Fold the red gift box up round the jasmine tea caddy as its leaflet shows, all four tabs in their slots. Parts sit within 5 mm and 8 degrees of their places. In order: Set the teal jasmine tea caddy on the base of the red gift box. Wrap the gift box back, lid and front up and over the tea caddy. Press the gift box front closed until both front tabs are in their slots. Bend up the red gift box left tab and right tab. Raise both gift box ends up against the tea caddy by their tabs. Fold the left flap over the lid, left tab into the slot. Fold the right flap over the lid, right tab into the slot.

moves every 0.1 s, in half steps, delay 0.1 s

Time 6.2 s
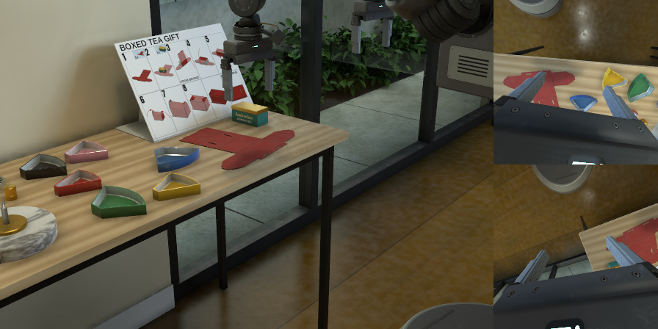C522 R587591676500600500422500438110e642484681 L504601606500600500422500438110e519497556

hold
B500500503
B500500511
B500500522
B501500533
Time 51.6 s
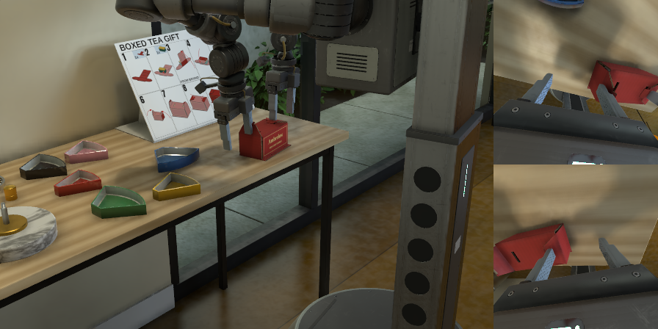C522 R527636673497600495556506583084e536536729 L496638628508599512556486582085e449539586

R497510495505500497500 L503482505
L509486513
L515494522
L518500526497500502500
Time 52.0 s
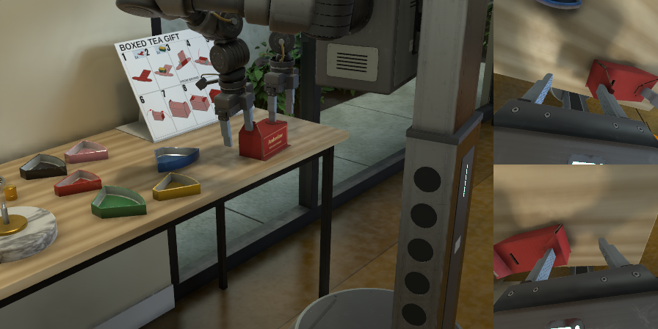C522 R526637673498600498556503583083e534536726 L497635629508599511556486582084e450537589

L518500526495500503500
L512502518495500503500
L506506508495500503500
L501508502
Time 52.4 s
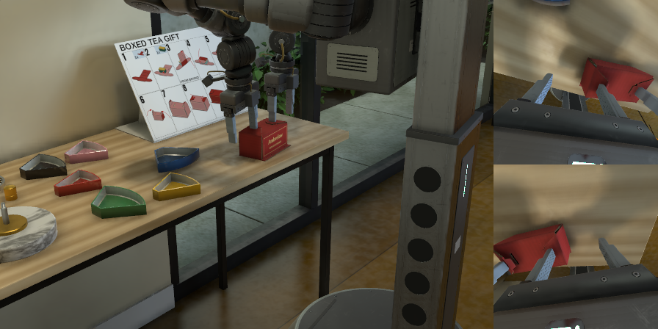C522 R526637673498600497556503583083e534536726 L500635633506600508556490583084e453537597

L497506499497500502500
L497504495
L496504493497500502500
hold
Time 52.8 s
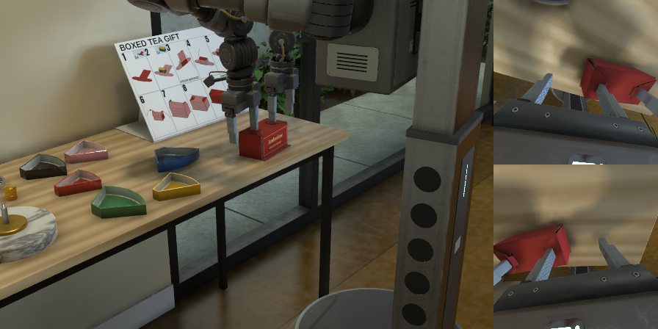C522 R526637673498600497556503583083e534536726 L500636633504600507556492583085e453537599

L500504500497500502500
L502504503495500503500
L502504506495500503500
L502506506495500503500
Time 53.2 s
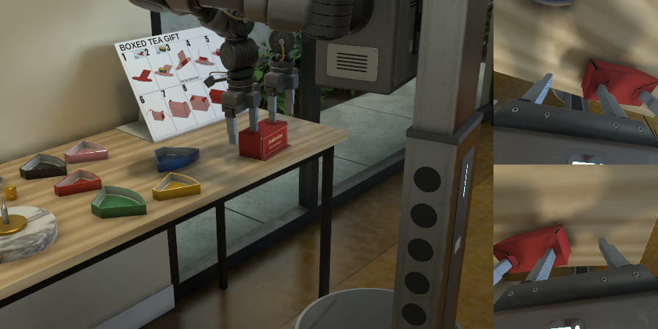C522 R526637673498600497556503583083e534536726 L500637633503600505556494583085e454537601

L501506504495500503500
L501506502
L501506502
hold
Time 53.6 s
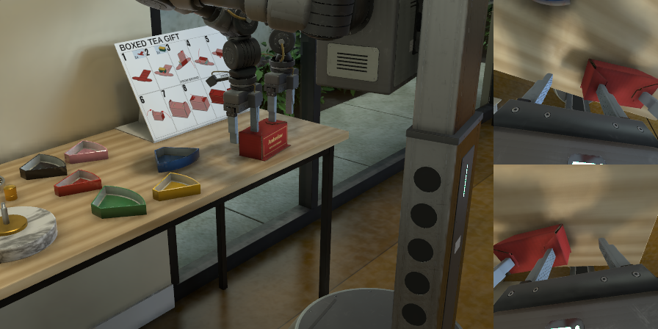C522 R526637673498600498556503583083e534536726 L500637634501600502556498583084e456536604

hold
R499508498503500498500 L499508503496500501500
R498510497505500497500 L501510504
L501510504497500502500
hold
